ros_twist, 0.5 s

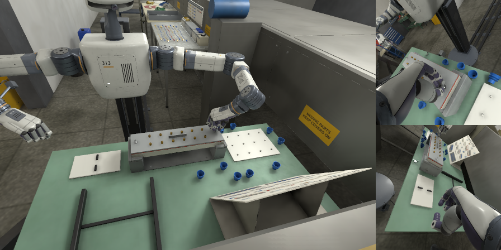R 395 -295 174, 0 0 -100, 34 94 0, 10, tips 18 29 106, 18 65 108, 7 44 74, -10 40 66, -22 39 59. L 418 400 138, 0 0 -100, 50 87 0, 7, tips 15 -34 124, 24 -57 125, 6 -56 125, -10 -43 56, -22 -42 51. Base. Camera 990 97 690, -73 21 -65, 24 97 5

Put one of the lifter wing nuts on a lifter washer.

right_twist: {linear: {x: 0.000, y: 0.000, z: 0.000}, angular: {x: 0.00, y: 0.00, z: 0.00}}
right_gripper: {position: 0.010}
right_thumb: {thumb_x: 0.000, thumb_y: 0.000, thumb_z: 0.000}
right_index: {index_x: 0.000, index_y: 0.000, index_z: 0.000}
right_middle: {middle_x: 0.000, middle_y: 0.000, middle_z: 0.000}
right_ring: {ring_x: 0.000, ring_y: 0.000, ring_z: 0.000}
right_little: {little_x: 0.000, little_y: 0.000, little_z: 0.000}
left_twist: {linear: {x: 0.000, y: 0.000, z: -0.011}, angular: {x: 0.00, y: 0.00, z: 0.00}}
left_gripper: {position: 0.000}
left_thumb: {thumb_x: -0.002, thumb_y: 0.014, thumb_z: 0.006}
left_index: {index_x: 0.002, index_y: -0.008, index_z: 0.004}
left_middle: {middle_x: 0.000, middle_y: -0.005, middle_z: 0.003}
left_ring: {ring_x: 0.000, ring_y: 0.000, ring_z: 0.000}
left_little: {little_x: 0.000, little_y: 0.000, little_z: 0.000}
cmd_vel: {linear: {x: 0.000, y: 0.000}, angular: {z: 0.000}}
